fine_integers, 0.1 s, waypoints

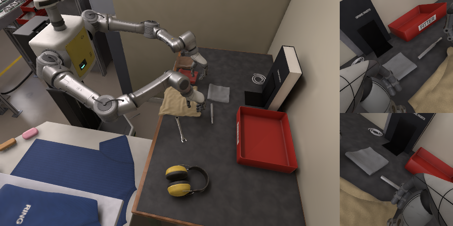R 814 -165 996, -13 10 -99, 98 14 -12, 30, tips 15 28 134, 25 73 135, 6 73 135, -12 74 131. L 807 74 1006, -12 -11 -99, -98 16 10, 30, tips 15 -28 134, 25 -73 135, 6 -74 135, -11 -74 132. Base. Camera 822 -879 1820, -12 61 -78, 98 19 -1
81449,-16530,99615,-19614,-22404,200,2968,1479,2756,13407,2474,7343,13512,636,7346,13512,-1178,7399,13092,80700,7367,100604,19363,-22641,34,2962,1482,-2787,13431,2533,-7349,13522,631,-7389,13549,-1113,-7440,13162,0,0,0

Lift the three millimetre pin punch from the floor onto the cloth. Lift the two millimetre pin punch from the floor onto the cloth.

82466,-15892,100428,-20610,-22632,31,2979,1439,2740,13405,2487,7290,13428,633,7352,13509,-1175,7365,13107,78797,10021,102456,19476,-23345,606,2956,1461,-2857,13424,2532,-7367,13526,627,-7386,13539,-1110,-7457,13167,53,-4,-1
